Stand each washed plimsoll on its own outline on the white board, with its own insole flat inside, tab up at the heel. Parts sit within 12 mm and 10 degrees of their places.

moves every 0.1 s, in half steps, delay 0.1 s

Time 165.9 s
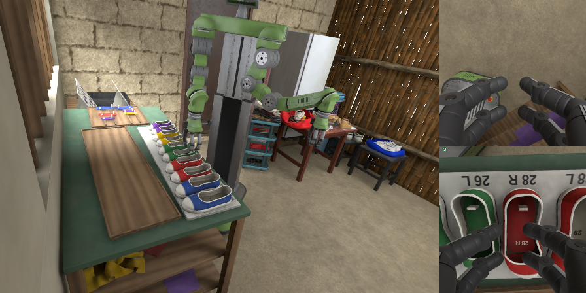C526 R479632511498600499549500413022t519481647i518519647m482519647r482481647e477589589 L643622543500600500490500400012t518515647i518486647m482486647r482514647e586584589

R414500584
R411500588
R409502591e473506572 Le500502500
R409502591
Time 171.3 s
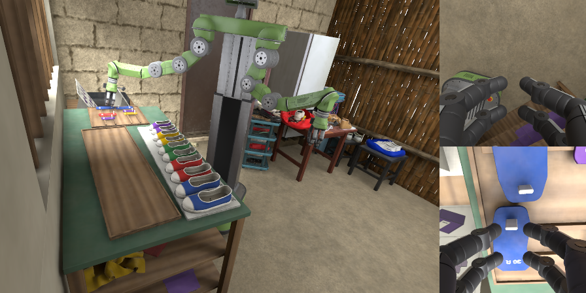C526 R322647664482598490548500412018t519483647i518518647m482517647r482482647e408575654 L642621543501600500490500400012t518515647i518486647m482486647r482514647e587585589

R502502502t500505500i500494500m500495500r500505500
Rt500505500i500494500m500495500r500505500
Rt500501500i500499500m500495500r500505500
Rt500500499m500495500r500505500
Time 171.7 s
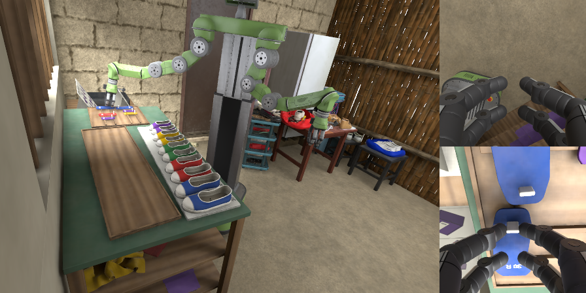C526 R322648664482598490548500412011t519487647i518514648m482512647r482487647e408575654 L643621543501600500490500400012t518515647i518486647m482486647r482514647e587585589

Rm500495500r500505500
Rm500495500r500506500
Rt500506498i500491497m500494497r500507497
Rt500512495i500482492m500486492r500514492
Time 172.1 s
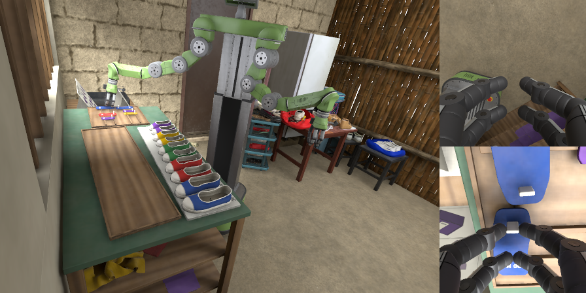C526 R322648664482598490548500412012t519486647i518514647m482507647r482493647e408575654 L642621543501600500490500400012t518515647i518486647m482486647r482514647e587585589

Rt500517492i500475487m500479487r500521487
Ri500476488
R502488500t500516493
R502468500m500481489r500519489
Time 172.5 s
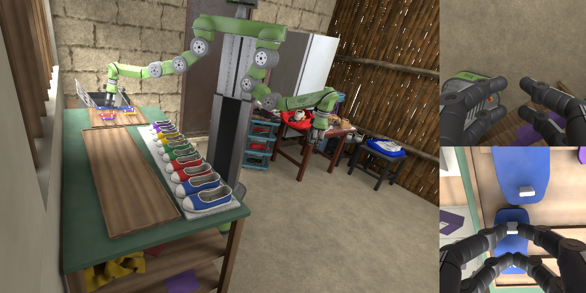C526 R322648664482598490548500412007t519488646i518512646m482505645r482495645e408575654 L643621543501600500490500400012t518515647i518486647m482486647r482514647e587585589

R502442502i500478489
R502414502
R507406497
R516424487
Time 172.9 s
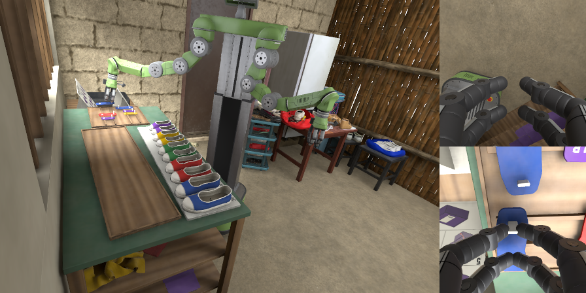C526 R322636664481598490548500412005t519490646i518511646m482505645r482495645e409574654 L642621543501600500490500400012t518515647i518486647m482486647r482514647e587585589

R531452470500500498500
R551478447502500498500
R570494430501500496500
R583500415501500496500
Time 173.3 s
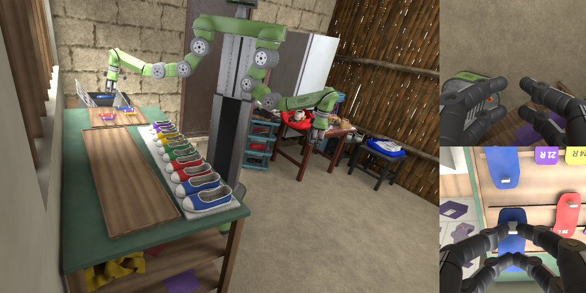C526 R328625658482598491548500412005t519490646i518511646m482505645r482495645e415577651 L642621544501600500490500400012t518515647i518486647m482486647r482514647e587585589

R590500407501500496500
R594500405501500494500
R594500405501500494500
R594500405
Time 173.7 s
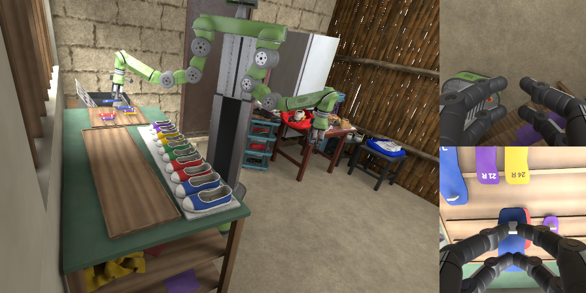C526 R349625636484598492548501412005t519490646i518511646m482505645r482495645e434588639 L643621543501600500490500400012t518515647i518486647m482486647r482514647e587585589

R594502405501500494500
R592502407501500494500
R592502405501500494500
R592502407
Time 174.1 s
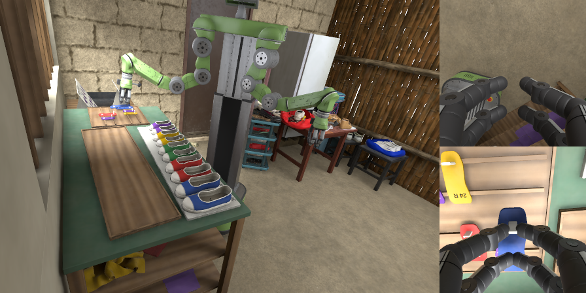C526 R366625618486599493547501412005t519490646i518511646m482505645r482495645e445592635 L643621543501600500490500400012t518515647i518486647m482486647r482514647e587585589

R592502407501498494500
R592502407501498494500
R592500405501500496500
R594502405501500496500
